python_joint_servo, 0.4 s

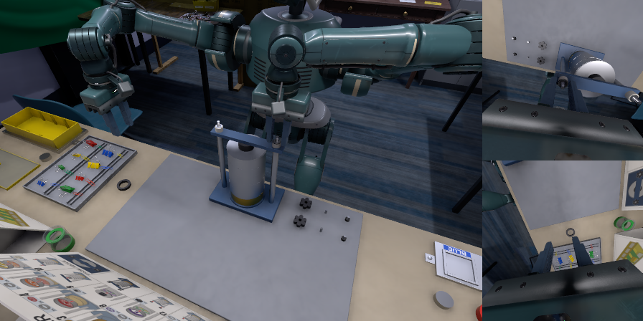R joints 123 55 -111 93 -71 94 -54, 472 -312 247, 1 1 -100, 100 0 1, 38. L joints 125 29 -102 106 -60 88 73, 388 80 268, 0 0 -100, 0 -100 0, 24. Torso joints 347. Base. Camera 859 208 672, -64 -30 -70, -41 91 -2
right.servo_j([2.145, 0.956, -1.945, 1.624, -1.245, 1.647, -0.946])
right.gripper.move(0.038)
left.servo_j([2.177, 0.503, -1.784, 1.845, -1.041, 1.529, 1.277])
left.gripper.move(0.024)
torso.move(0.347)
base.move(0.000, 0.000, 0.000)

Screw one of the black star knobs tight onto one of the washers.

left.servo_j([2.192, 0.503, -1.770, 1.828, -1.023, 1.554, 1.268])
